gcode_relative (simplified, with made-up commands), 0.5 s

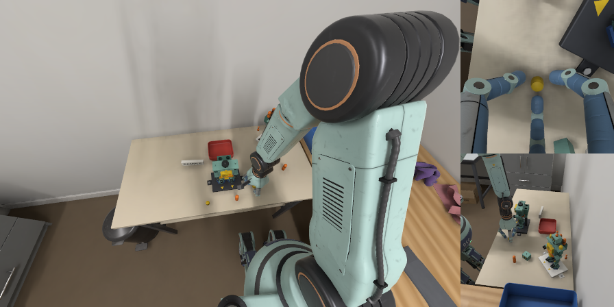R 288 77 17, 0 0 -100, 100 0 0, 36, tips 0 -26 147, 23 13 147, -23 13 147. Base. Camera 43 206 705, 53 -3 -85, -6 -100 0

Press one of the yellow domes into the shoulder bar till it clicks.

G91 G1 X0.0 Y0.0 Z0.0 A0.0 B0.0 C0.0 S0.0
M100 (thumb) 0.0 13.2 0.1
M100 (index) -12.2 -6.9 -0.6
M100 (middle) 11.6 -7.4 -0.1
